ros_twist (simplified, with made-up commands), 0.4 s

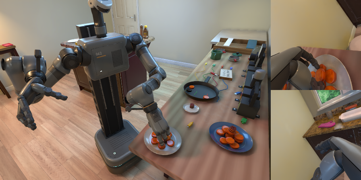R 488 -390 292, 78 43 -46, 44 -89 -9, 96, tips 17 -13 122, 29 106 123, 6 107 125, -18 107 121. L 643 -40 38, 10 23 -97, -97 23 -4, 20, tips 17 -21 123, 26 -70 125, 6 -44 68, -13 -41 61. Camera 953 -345 576, -71 44 -54, 56 82 -7

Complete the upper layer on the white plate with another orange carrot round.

right_twist: {linear: {x: 0.000, y: 0.000, z: 0.000}, angular: {x: 0.00, y: 0.00, z: 0.00}}
right_gripper: {position: 0.096}
right_thumb: {thumb_x: 0.000, thumb_y: 0.000, thumb_z: 0.000}
right_index: {index_x: 0.000, index_y: 0.000, index_z: 0.000}
right_middle: {middle_x: 0.000, middle_y: 0.000, middle_z: 0.000}
right_ring: {ring_x: 0.000, ring_y: 0.000, ring_z: 0.000}
left_twist: {linear: {x: 0.001, y: 0.080, z: 0.089}, angular: {x: 0.00, y: -0.01, z: -0.03}}
left_gripper: {position: 0.028}
left_thumb: {thumb_x: 0.000, thumb_y: 0.011, thumb_z: 0.000}
left_index: {index_x: 0.003, index_y: -0.013, index_z: 0.000}
left_middle: {middle_x: 0.000, middle_y: 0.000, middle_z: 0.013}
left_ring: {ring_x: 0.000, ring_y: 0.004, ring_z: 0.013}
